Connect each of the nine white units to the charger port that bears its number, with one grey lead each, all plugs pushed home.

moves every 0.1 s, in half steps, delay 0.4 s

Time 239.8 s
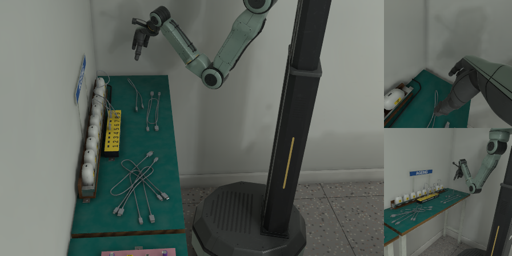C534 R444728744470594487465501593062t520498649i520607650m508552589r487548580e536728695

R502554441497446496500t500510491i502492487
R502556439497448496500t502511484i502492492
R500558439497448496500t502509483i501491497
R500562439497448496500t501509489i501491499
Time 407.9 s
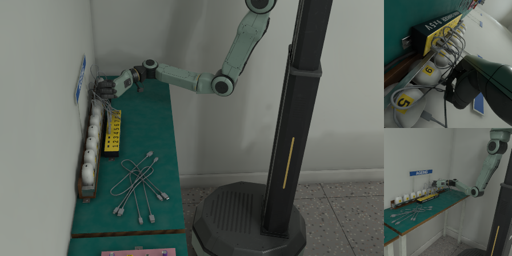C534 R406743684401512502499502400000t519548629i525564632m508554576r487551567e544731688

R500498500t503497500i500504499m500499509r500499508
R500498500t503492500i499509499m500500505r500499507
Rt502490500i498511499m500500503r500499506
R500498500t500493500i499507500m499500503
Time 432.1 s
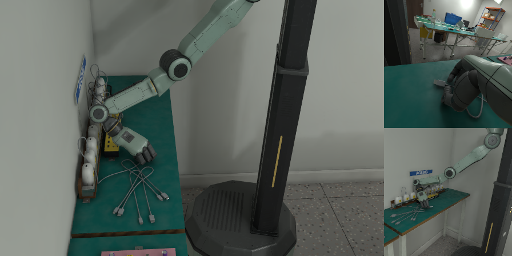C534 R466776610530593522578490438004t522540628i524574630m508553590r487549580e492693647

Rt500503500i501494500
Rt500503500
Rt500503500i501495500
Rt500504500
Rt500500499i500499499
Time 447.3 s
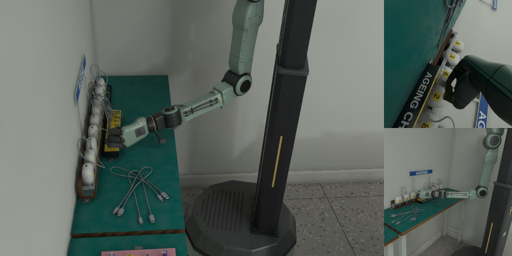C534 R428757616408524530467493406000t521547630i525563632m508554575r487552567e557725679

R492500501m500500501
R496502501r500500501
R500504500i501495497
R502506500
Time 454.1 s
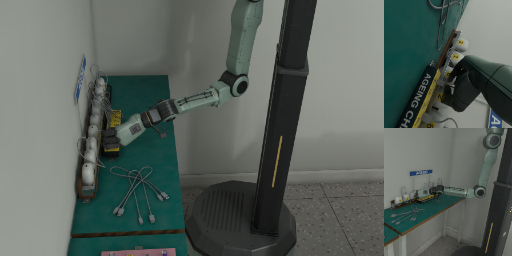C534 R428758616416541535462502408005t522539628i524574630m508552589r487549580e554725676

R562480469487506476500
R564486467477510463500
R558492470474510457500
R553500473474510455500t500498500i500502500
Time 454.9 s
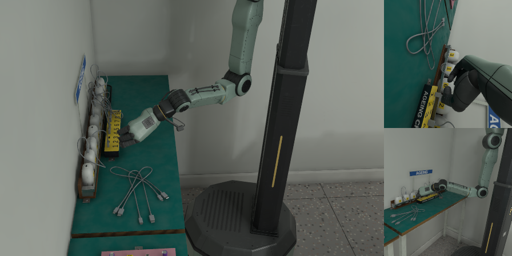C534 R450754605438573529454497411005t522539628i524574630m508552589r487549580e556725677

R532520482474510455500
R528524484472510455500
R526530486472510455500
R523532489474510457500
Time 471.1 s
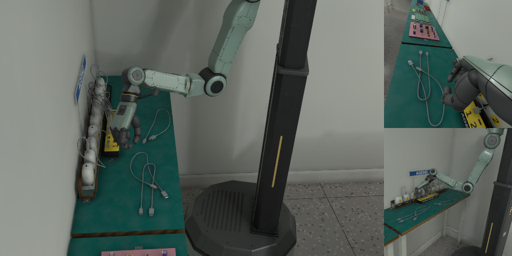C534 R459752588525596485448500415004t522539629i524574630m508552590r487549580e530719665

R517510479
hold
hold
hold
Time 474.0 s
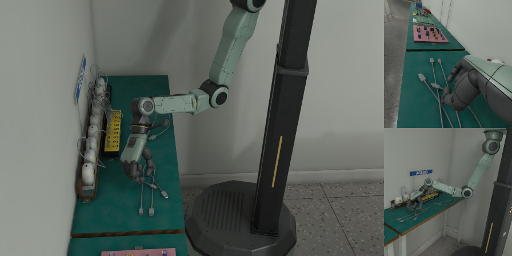C534 R469769570530593480446500416004t522539629i524574630m508552590r487549580e532729660

R509528495
R507524495
R506516497
R502508500
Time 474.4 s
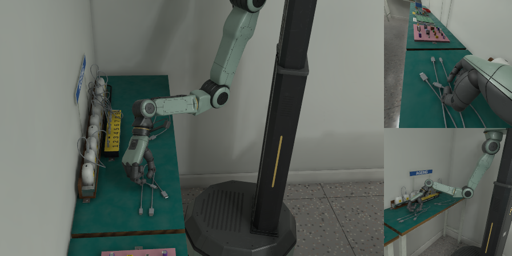C534 R471773569530593480445500416004t522539629i524574630m508552590r487549580e534730661

hold
R500500500
Rt500501500i500499500
Rt500505500i500495500
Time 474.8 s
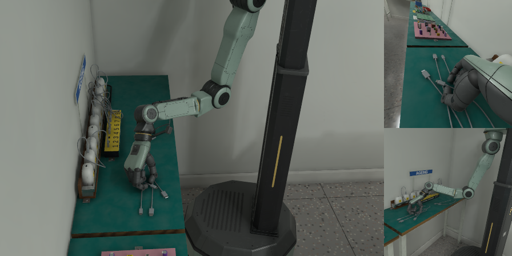C534 R472776569530593480445500416004t522539629i524574630m508552590r487549580e534730661

hold
Ri500495500
Rt500503500i501495500
Rt500503500i501495500
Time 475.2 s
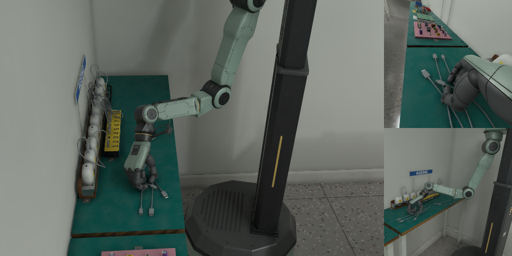C534 R472776569530593480445500416001t522542629i524571630m508552590r487549580e534730661

Rt500504500i501495500
Rt500504500i500495500
Rt500500499i500499500
Rt501504497i501496497m500500499r500500499
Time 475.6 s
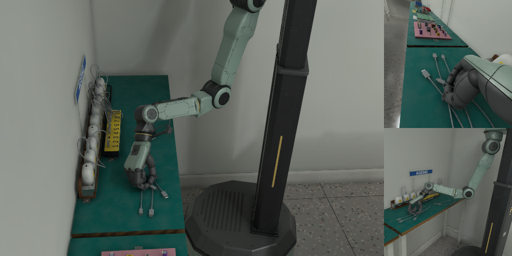C534 R472776569530593480445500416000t522545629i525566631m508552590r487549580e534730661

Rt501505497i501495497m500500497r500500497
R498496500m500500496r500500496
R498490502t500505498m500500496r500500496
R495482505t501506497i501495497m500500496r500500497
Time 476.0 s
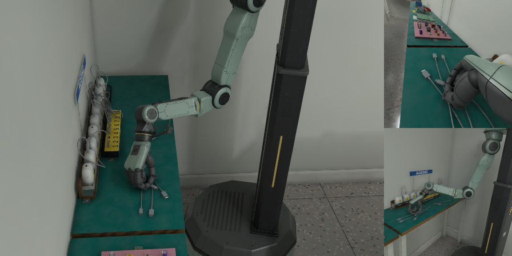C534 R472776569530593480445500417000t522546629i525564631m508552589r487549580e534730661

R493478505t501507497i501494497m500500496r500501497
R493478505m500500496r500501497
R495480505
R496486503t501508496i501493496m500501497r500501497
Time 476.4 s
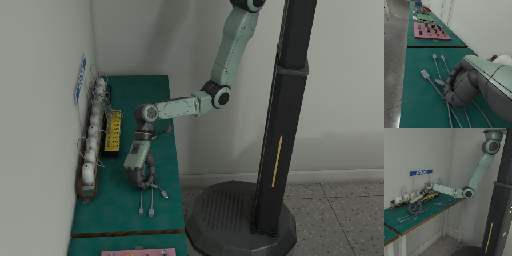C534 R471773569530593480445500417000t522547629i525563631m508553584r487549574e534730661

R496492501
R498496500t502509495i502492495m500501497r500501498
Rt502510495i502491495r500501498
hold
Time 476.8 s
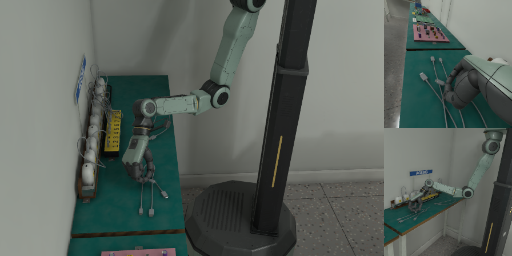C534 R470770570530593480445500417000t522547629i525563631m508553580r487550571e533730661

R500500500
R500496500500500502500
R498476500503498508500t501510495m500500499r500500499
R494452499504496516500
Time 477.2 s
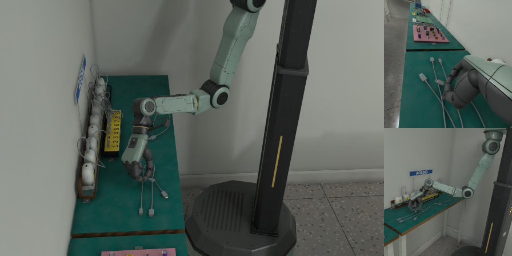C534 R469769570530593480445500417000t522547629i526564631m508554577r487551569e533730661

R479422495508490531500
R462402491514486546500
R450402491515486552500
R442416490515484552500
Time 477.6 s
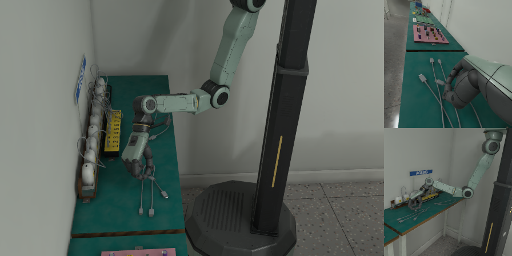C534 R468764570524595482446498416000t522547629i526564631m508554576r487551568e533730660

R438428490515484554500
R436438490515486554500t501509495i501492495m500500499
R434448491515486554500i501491495
R434458491515484554500i501492495
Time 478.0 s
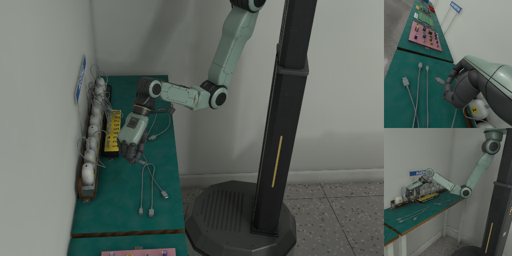C534 R456744569488599493459489410000t522547629i526563631m508554576r487551568e529727654

R434468491513484555500i502491495
R434478491513484555500t502510495
R436494492515484554500
R441508494513484555500
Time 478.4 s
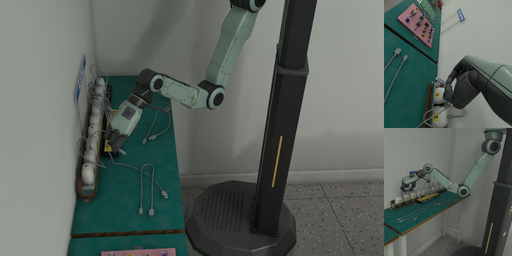C534 R440731567449586501475486404000t522547629i525563631m508554575r487551568e527725649

R449530495513486553500
R455548498513486551500
R472554500509488539500
R490546501503494524500
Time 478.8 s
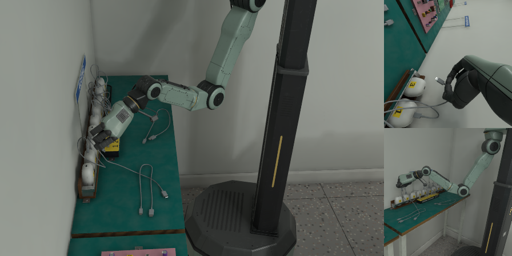C534 R424727565419558501492491401000t522547630i526563631m508554575r487551568e528725650

R498534502502496512500
R500520500t501508496i500493496
R500510500500500502500t501505497i500495497
Rm500500501
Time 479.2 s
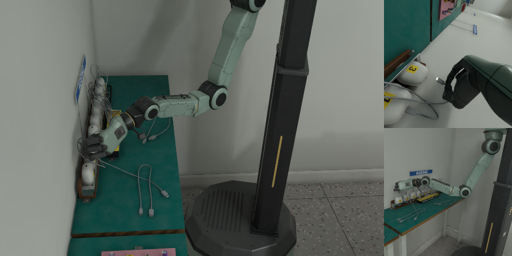C534 R417736564405532498501497400000t522547630i526563631m508554575r487551568e531728654

R500502500t501505497
hold
hold
R500502500501498508500
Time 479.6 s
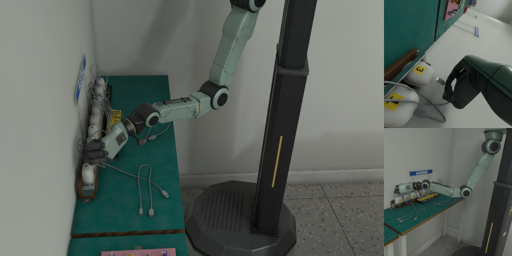C534 R417739564405530497502498400000t522547630i526563631m508554576r487551568e531728655

R500502500502496516500
R500504502503494520500
R500504502503494520500
R500504502500496518500
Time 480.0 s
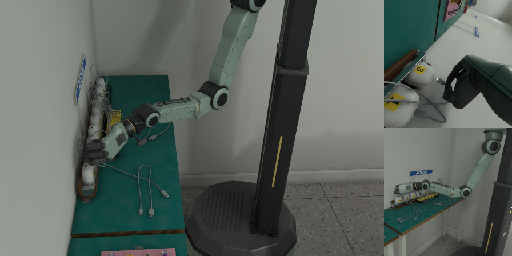C534 R417739564404527497503498400000t522547630i526563631m508554576r487551568e532728655

R498502500500496516500
R500506500501498510500
R500510500
R500514500500500502500
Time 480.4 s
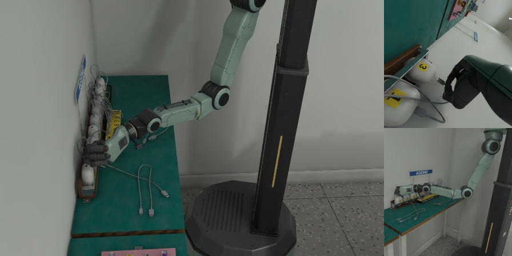C534 R417739564401512493507501400000t522547630i526563631m508554576r487551568e533729657

R500514500
R500518500t501506497r500500501
R500520500t502507496i501494496
Rt503508496i501493496r499500500
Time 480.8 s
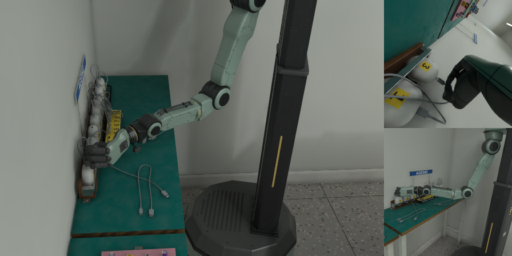C534 R416741564401508493507501400000t522547630i526563631m508554576r487551568e533729657

R500514502t503509495i501492495r500500499
hold
Rt504510494i502490494
Rm500500499
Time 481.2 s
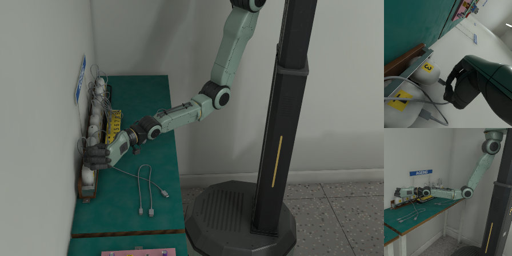C534 R416742564401507493508501400000t519547629i525563631m508554576r486551568e533729657

hold
R500514502t504512493i502489493
R500518502t506518489i504484489m500500501r500500501
R500522502t505519488i502482488
hold
R501516504r500500499
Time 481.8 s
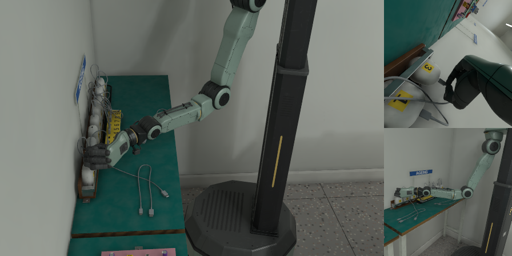C534 R416742564401507493508501400000t519547629i525563631m508554575r487551567e533729657

Rm500500499
hold
R498516502
hold
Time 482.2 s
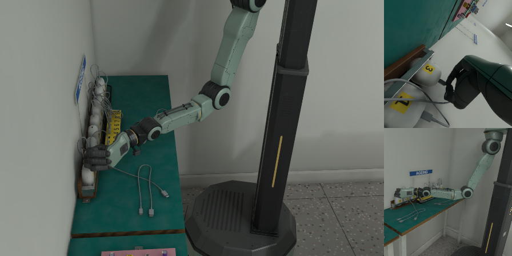C534 R417743564401508493508501400000t518548629i525563631m508554576r487551568e533729657

hold
R501518504
R501522504
R501524504
R501526504
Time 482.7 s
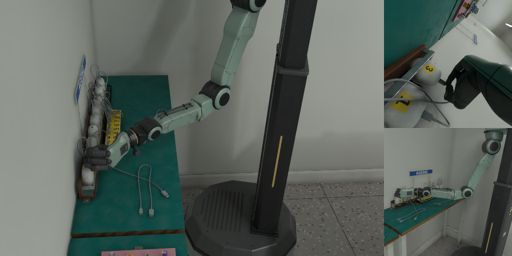C534 R417743564401507493508501400000t518548629i525563631m508554576r487551567e533729657

R498528502
R498530502
hold
hold
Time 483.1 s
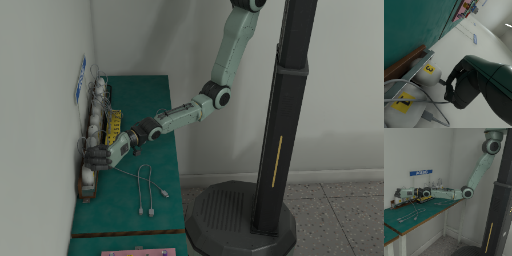C534 R417743564401507492508500400000t518548629i525563632m508554576r487551567e534729657

hold
R499520504
R498510502
R496504503t506513492i503487491m500499503r500499503
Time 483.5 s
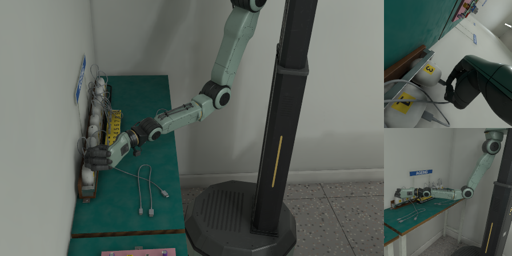C534 R417743564401507492508500400000t518548629i525563632m508554576r487551567e533729657

R498500502t505506497i501495496m500499507r500497507
R498498502t504497499i500504499m500499512r500499509
R498498502t504492499i499509499r500500508
Rt503490500i498512500m499500506r500500506
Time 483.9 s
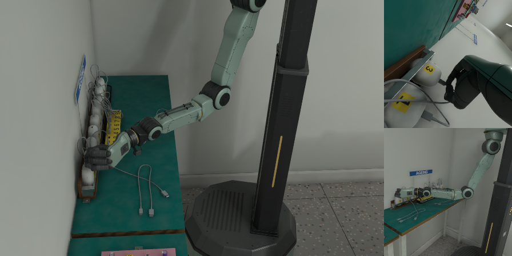C534 R417743564401508493508501400000t518548629i525563631m508553576r487551568e534729657

Ri499507500
Rt500498500i500502500m500500502
Ri500499500m500500501
hold
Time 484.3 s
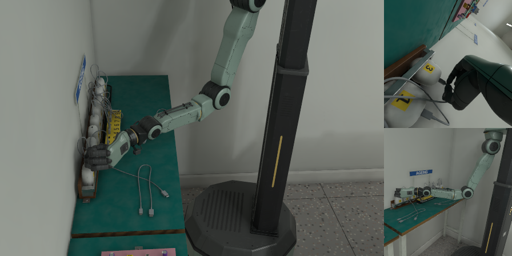C534 R417742564401508493507502400001t523541628i524572630m508552588r487549578e534729657

hold
R512496500
R526494500
R542494496
R550494493500500498500
R544500494495504495500
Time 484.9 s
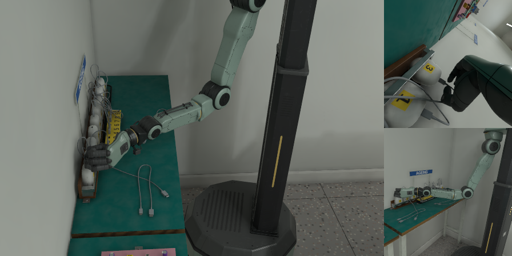C534 R419742564401508493507502400004t523539628i524574630m508552590r487549580e535730658

R531500494491508491500
R531502490486510486500
R533504489483512482500
R539506489481516480500
